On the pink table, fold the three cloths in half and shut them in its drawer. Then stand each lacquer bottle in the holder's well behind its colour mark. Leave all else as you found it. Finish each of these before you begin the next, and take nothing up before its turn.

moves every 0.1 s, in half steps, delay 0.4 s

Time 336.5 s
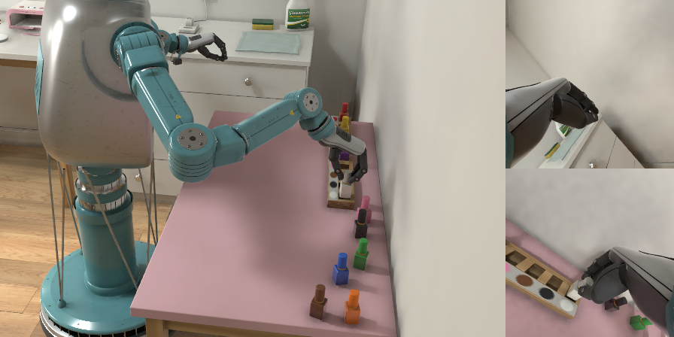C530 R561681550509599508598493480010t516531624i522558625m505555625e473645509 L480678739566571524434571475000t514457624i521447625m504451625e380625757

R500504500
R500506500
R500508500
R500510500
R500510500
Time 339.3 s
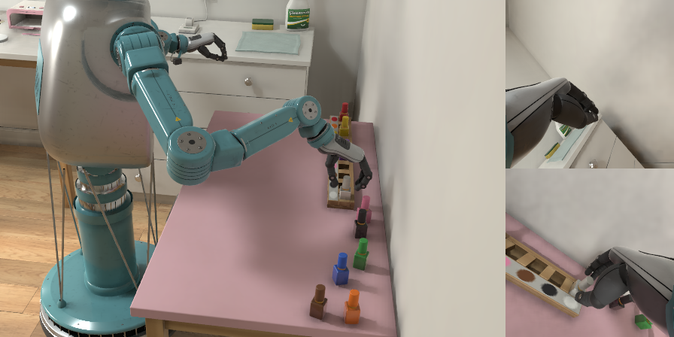C530 R561686550509599508598493480038t516520624i521573625m504573625e472647509 L480678739566571524434571475000t514457624i521447625m504451625e380625757

R500496500
R500482500
R500466500
R498462498498502502500
R499462492496504504500
R494466475493506507500
R490472459493508511500
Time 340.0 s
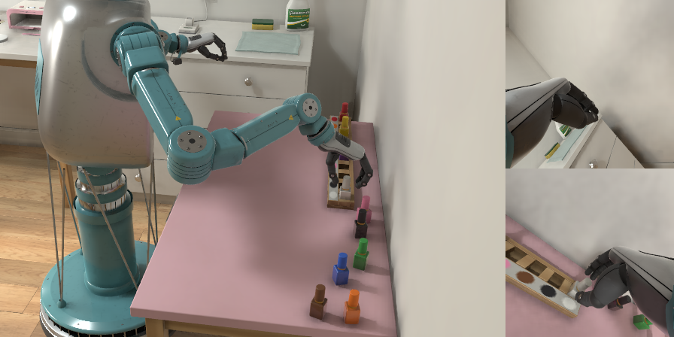C530 R561683550509599508598492480038t516520624i521573625m504574625e473646509 L480678739566571524434571475000t514457624i521447625m504451625e380625757

R485480444493510511500
R483488438493512509500
R484494436495512506500
R484498436498514502500
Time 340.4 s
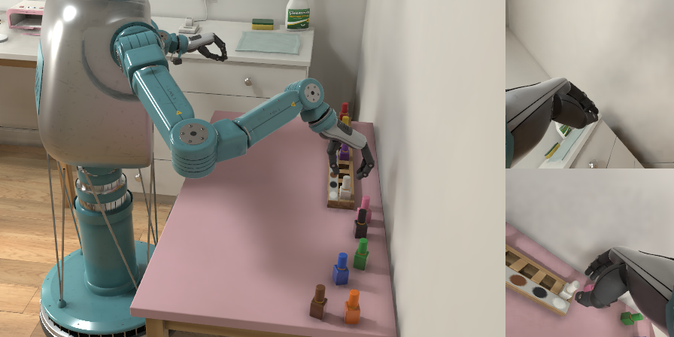C530 R560675546506600504597495477038t516520624i521574625m504574625e474642508 L480678739566571524434571475000t514457624i521447625m504451625e380625757

R482500436500514502500
R480500432500514500500
R478500428498514500500
R477502424498516500500
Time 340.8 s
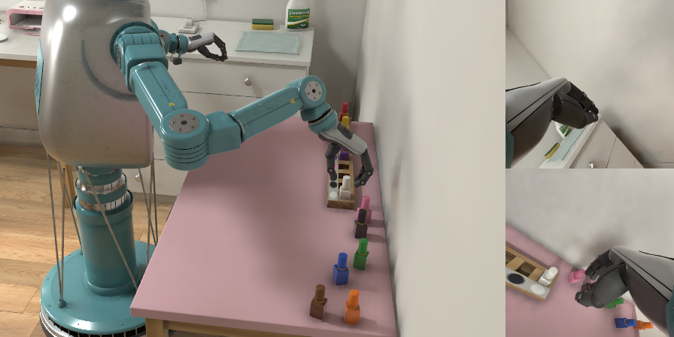C530 R557673535500600500596500470038t516520624i521574625m504574625e471635504 L480678739567571524434571475000t514457624i521447625m504451625e380625757

R479500424500516502500
R479500424500516502500
R479500422498514500500
R477502422498514500500
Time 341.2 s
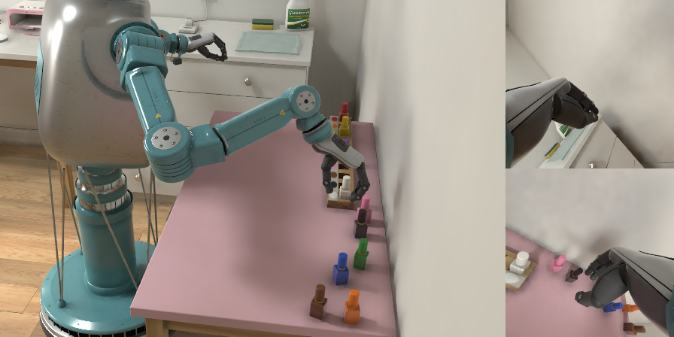C530 R553673521500600500592500461038t516520624i521574625m504574625e464642503 L480678739567571524434571475000t514457624i521447625m504451625e380625757

R477500422500516500500
R479500424500516500500
R479500424498516500500
R479500426498516500500
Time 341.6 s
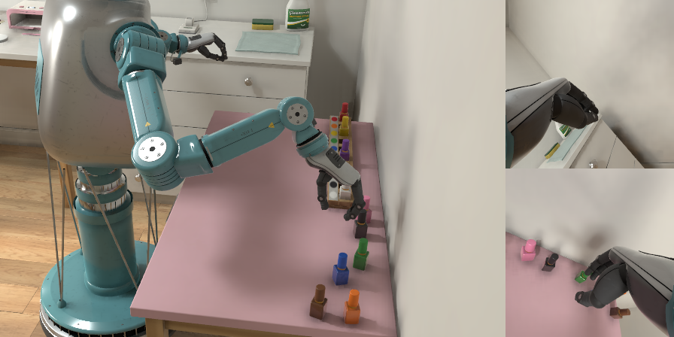C530 R547673502500600500586500450038t516520624i521574625m504574625e458647504 L480678739567571524434571475000t514457624i521447625m504451625e380625757

R480500428498514500500
R480500430500514500500
R480500434500514500500
R482502436498514502500
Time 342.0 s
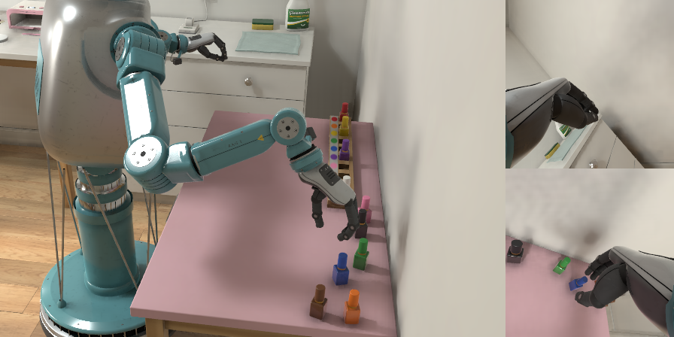C530 R543673485500600500580500440038t516520624i521574625m504574625e455650504 L480678739566571524434571475000t514457624i521447625m504451625e380625757

R482506436498512502500
R484512436498512500500e499490494
R485522444500510500500
R488530457500510500500
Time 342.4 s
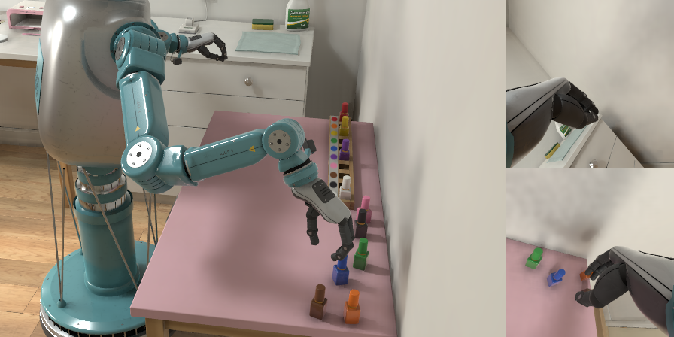C530 R538673471500600501573500432038t516520624i521574625m504574625e454650504 L480678739567571524434571475000t514457624i521447625m504451625e380625757

R494536475
R497540492
R500540500
R500538500
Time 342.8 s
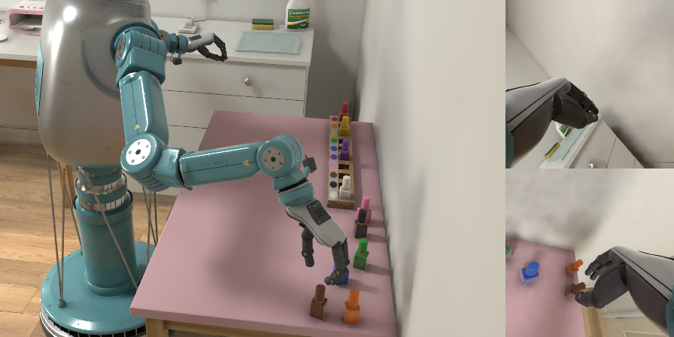C530 R535676459500600500568501427038t516520624i521574625m504574625e454648503 L480678738566571524434571475000t514457624i521447625m504451625e380625757

R500526500
hold
hold
hold
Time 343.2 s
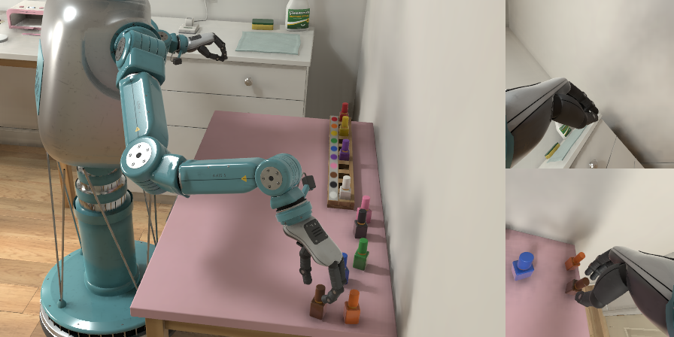C530 R534685456500600500566501425038t516520624i521574625m504574625e453650504 L480678739566571524434571475000t514457624i521447625m504451625e380625757

R504500500
R508500501
R508498501
hold
hold
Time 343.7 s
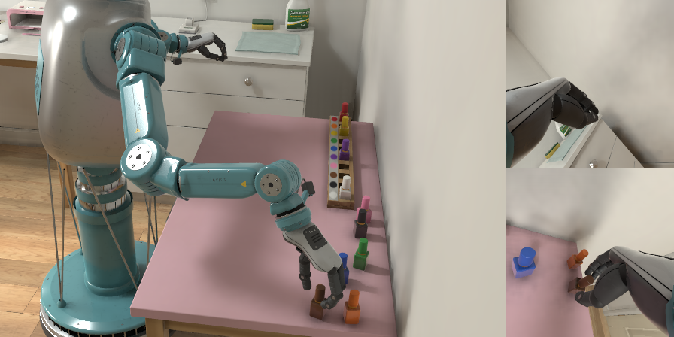C530 R534687456500600500566500425038t516520624i521574625m504574625e453651504 L480678739566571524434571475000t514457624i521447625m504451625e380625757

hold
R500500498t500505500i500496500m500495500
hold
Rt499505500m500495500
Rt499504500i500496500m500495500
Rt500504500m500495500
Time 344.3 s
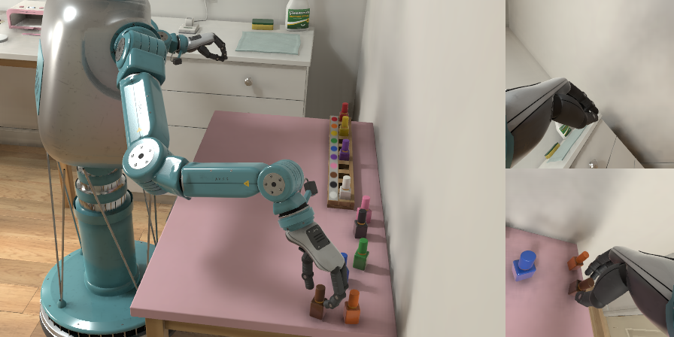C530 R536687456500600500566500425038t516520624i521574625m504574625e454651504 L480678739566571524434571475000t514457624i521447625m504451625e380625757

Rt500504500i500496500m500495500
Rt500504500i500496500m500495500
Rt500504500m500495500
Rt500504500i500496500m500495500
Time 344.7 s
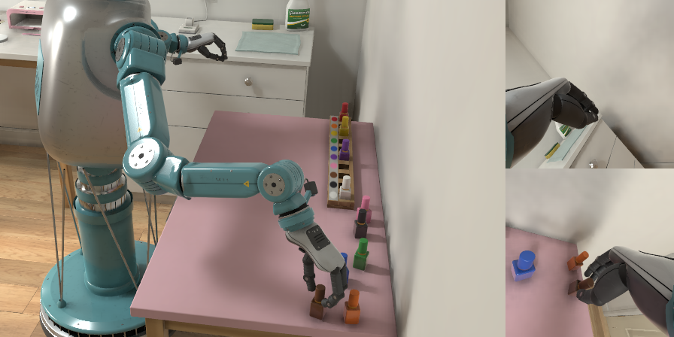C530 R536687456500600500566500425028t515526624i521569625m504567625e454651504 L480678739566571524434571475000t514457624i521447625m504451625e380625757

Rt500504500i500496500m500495500
Rt500499500i500496500m500495500
Rt500499500i500496500m500500499
Ri500496500m500501499
